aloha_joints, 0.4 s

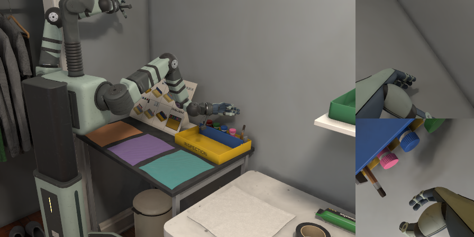R joints 116 10 -7 100 68 47 -28, 530 -531 183, 4 -100 1, 100 4 -5, 34, tips 12 16 104, 20 63 105, 6 63 105, -8 34 56. L joints 169 2 52 78 76 8 9, 546 138 630, 79 18 -58, -44 -49 -75, 80, tips 12 7 104, 18 -85 106, 3 -86 105, -11 -86 102. Torso joints 734. Base. Camera -872 -1075 757, 79 49 -38, 53 -85 0
[2.945, 0.036, 0.900, 1.358, 1.328, 0.136, 0.164, 0.99, 0.012, 0.007, 0.104, 0.018, -0.085, 0.106, 0.003, -0.086, 0.105, -0.011, -0.086, 0.102, 2.028, 0.166, -0.118, 1.737, 1.186, 0.821, -0.494, 0.43, 0.012, 0.016, 0.104, 0.020, 0.063, 0.105, 0.006, 0.063, 0.105, -0.008, 0.034, 0.056, 0.734, 0.000, 0.000, 0.000]

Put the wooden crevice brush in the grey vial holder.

[2.946, 0.036, 0.901, 1.359, 1.329, 0.136, 0.164, 0.99, 0.012, 0.007, 0.104, 0.018, -0.085, 0.105, 0.003, -0.086, 0.105, -0.011, -0.087, 0.102, 2.098, 0.191, -0.116, 1.762, 1.090, 0.791, -0.549, 0.43, 0.012, 0.016, 0.104, 0.020, 0.063, 0.105, 0.006, 0.062, 0.105, -0.008, 0.033, 0.056, 0.735, 0.000, 0.000, 0.000]
